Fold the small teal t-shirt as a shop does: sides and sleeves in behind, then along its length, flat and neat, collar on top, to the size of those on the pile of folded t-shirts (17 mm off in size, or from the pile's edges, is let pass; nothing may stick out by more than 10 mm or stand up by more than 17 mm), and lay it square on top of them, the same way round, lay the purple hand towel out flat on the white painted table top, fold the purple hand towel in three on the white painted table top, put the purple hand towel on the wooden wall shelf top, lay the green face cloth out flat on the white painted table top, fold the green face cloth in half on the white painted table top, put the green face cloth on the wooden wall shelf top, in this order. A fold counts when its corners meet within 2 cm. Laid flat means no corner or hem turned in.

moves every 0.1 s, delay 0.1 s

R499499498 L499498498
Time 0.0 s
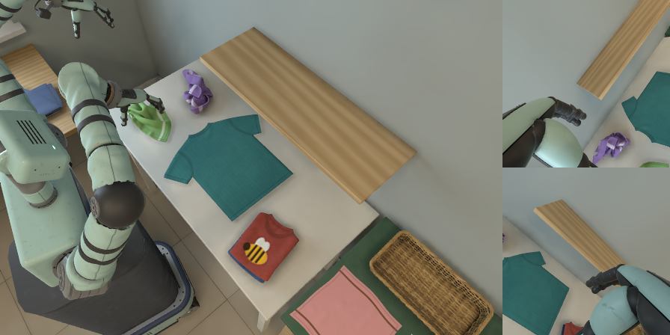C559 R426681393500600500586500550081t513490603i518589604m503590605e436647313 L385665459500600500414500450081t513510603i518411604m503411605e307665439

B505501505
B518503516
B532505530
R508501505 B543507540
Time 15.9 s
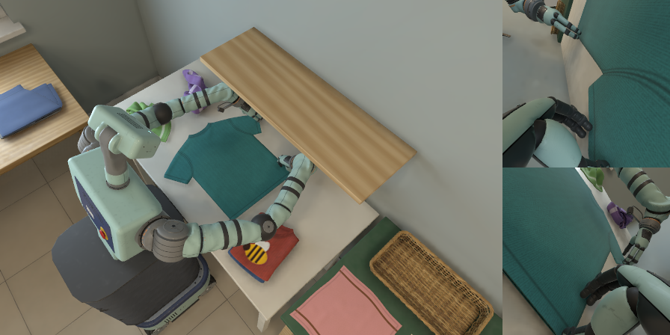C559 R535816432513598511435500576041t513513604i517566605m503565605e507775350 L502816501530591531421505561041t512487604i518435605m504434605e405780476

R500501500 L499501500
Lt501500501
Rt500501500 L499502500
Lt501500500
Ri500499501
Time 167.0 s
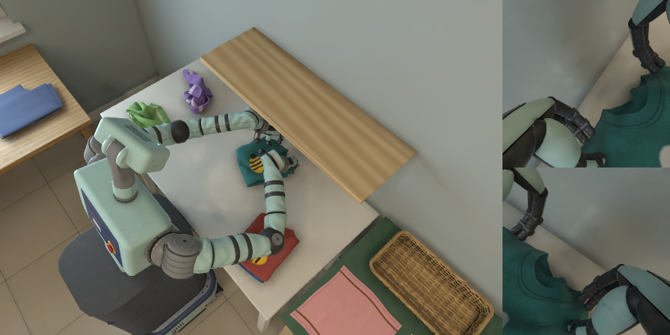C559 R536813430496599511589499545022t512522605i518557606m503557605e513778339 L524813461504599489405500468023t513478604i518444605m503443606e426777451

L498501499500500501500
hold
L498498499
R499499500
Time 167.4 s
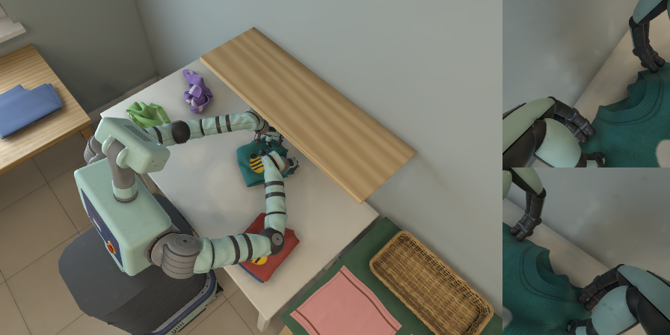C559 R536814430495599511589499545022t512522605i518557606m503557605e513778339 L523814461503599489405499468023t513478604i518444605m503443606e426777450

Rt501499500
hold
R499499500 L498499499
R499501500 L498501499
R498501500 L499502499
R498501500 L499501499
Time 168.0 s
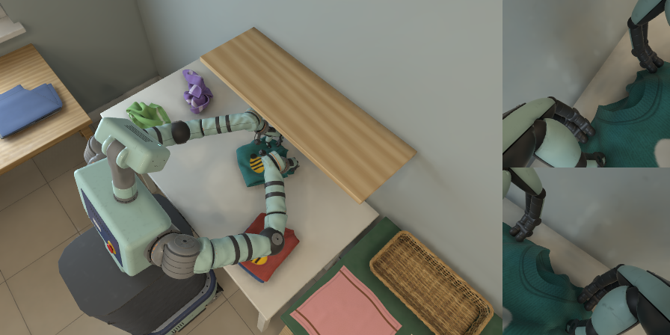C559 R536815430495599511589499545023t513522605i518557606m503557605e513778339 L523815461503599489405499468022t513478604i518444605m503443606e427777450

L498501500
R499501500t500499500 L498501500
Lm501501499
R499502500 L499501500
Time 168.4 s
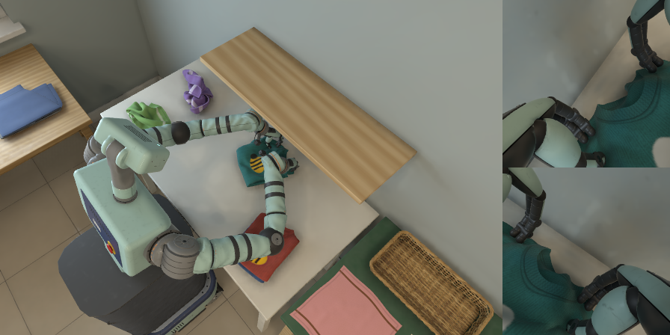C559 R536815430495599512589499545022t513522604i518557606m503557605e513778339 L523816461503599489405499468022t513478604i518444605m503443605e427778450

Rt500499500 Lt500501501
L498501499
R499501500499500500500m501499500
hold
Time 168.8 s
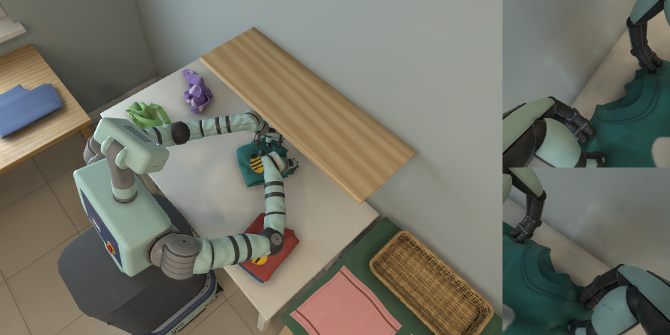C559 R536815430495599511589500545022t513522604i518557606m503557605e513778340 L523816461503599489405499468021t512477605i518444605m504444605e427778450

R499501500500500500500 L499502500
hold
Lm500499501
Lt501502500
Rt501498501 Lm499499501
R499502500
Lt501503500
hold
Lt501503501
hold
R499503500t501497501
hold
Lm500499500
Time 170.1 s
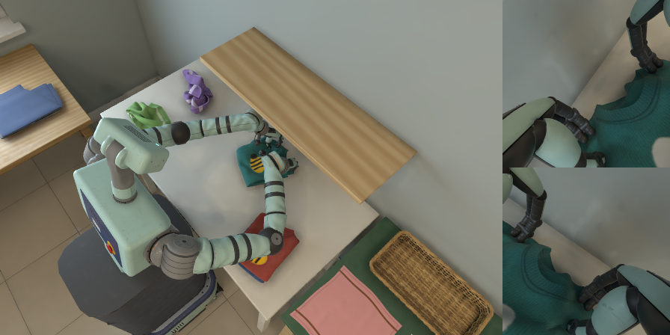C559 R536815430494599511589500545022t513523605i518557606m503556605e513778340 L523816461503599489405499468022t513478604i518444605m503443605e427777450

Rm499500500
Lm501499500
hold
Rt500501500i500496500m500497500 Lt500499500i500502500m500502500
R498502499t500504500i500494500m500495500 L498502499t500496500i500504500m500504500
R497502499t500505500i500494500m500495500 L496502499t500496500i500504500m500505500
R497503499i500493500m500494500 L496502499t500496500i500505500m500505500
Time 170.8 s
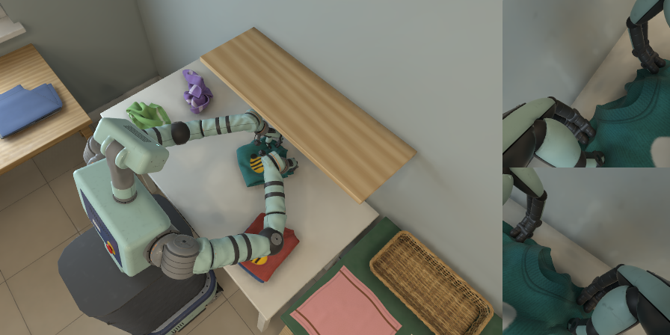C559 R535815430494599511589500545015t513525604i518552606m503552606e513778339 L523816461503599489405499468016t512475604i518447605m504446605e426778450

R497503499t500504500i500493500m500494500 L496503499t500496500i500505500m500505500
R498502499t500504500i500493499m500494500 Lt500496500i500505500m500505500
Rt500504500i500492499m500494500 Lt500496500i500506500m500505500
Rt500505500i500492499m500494500 L499502500t500496500i500507499m500505500
